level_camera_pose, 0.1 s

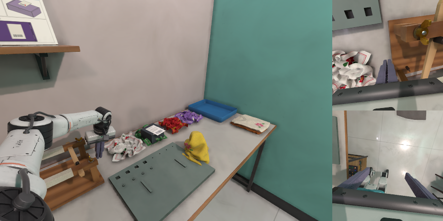R 356 199 27, 0 100 0, 66 0 -75, 128. L -354 546 641, -27 96 9, -74 -14 -66, 3. Base. Head 49 24. Camera 614, 0 41 91, 100 0 0
R589550257500600500566500425128 L412636410473596509426486434003 B500500500 E500500

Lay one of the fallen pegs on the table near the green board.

L412642410473596509426486434007
